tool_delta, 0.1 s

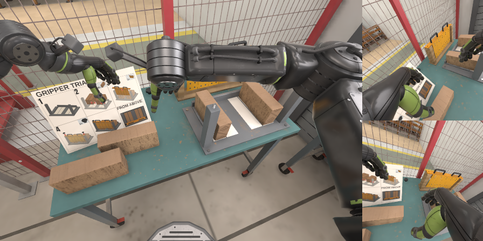R -68 329 364, -26 96 6, 19 -1 98, 75, tips 15 2 124, 21 92 125, 4 92 125, -13 92 121, -27 92 108. L -228 324 400, 26 97 -4, -19 1 -98, 75, tips 15 -2 124, 21 -91 126, 4 -92 126, -13 -92 122, -28 -93 108. Base. Head 0 50. Camera 681, 0 77 64, 100 0 0

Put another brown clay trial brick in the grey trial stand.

R505502502500500496511t500491500i500509500m500509500r500509500l500507497 L494504498502500496513t500509500i500491500m500491500r500491500l500492497 B500500500
